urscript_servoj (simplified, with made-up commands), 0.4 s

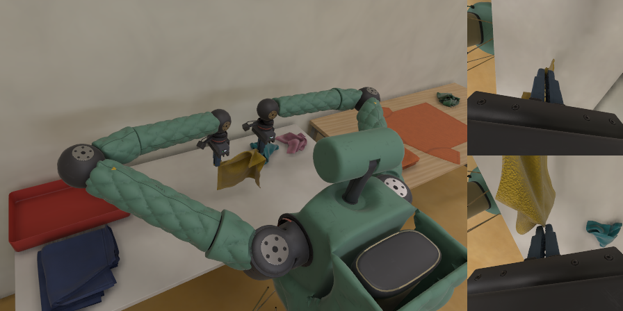R joints 101 41 -89 127 101 -91 -5, 579 -74 1141, 0 0 -100, 100 1 0, 4. L joints 116 48 -107 129 105 -82 168, 577 143 1142, 0 0 -100, 100 1 0, 4. Torso joints 704. Base. Camera -257 600 1990, 64 -41 -65, -48 -88 9
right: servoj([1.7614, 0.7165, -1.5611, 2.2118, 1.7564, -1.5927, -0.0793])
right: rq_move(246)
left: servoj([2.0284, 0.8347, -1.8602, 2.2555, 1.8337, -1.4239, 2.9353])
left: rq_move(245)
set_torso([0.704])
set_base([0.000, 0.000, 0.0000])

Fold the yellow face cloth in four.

right: servoj([1.7613, 0.7166, -1.5613, 2.2113, 1.7565, -1.5930, -0.0803])
right: rq_move(242)
left: servoj([2.0296, 0.8516, -1.8611, 2.2580, 1.8327, -1.4318, 2.9248])
left: rq_move(255)
set_base([0.000, 0.000, -0.0002])
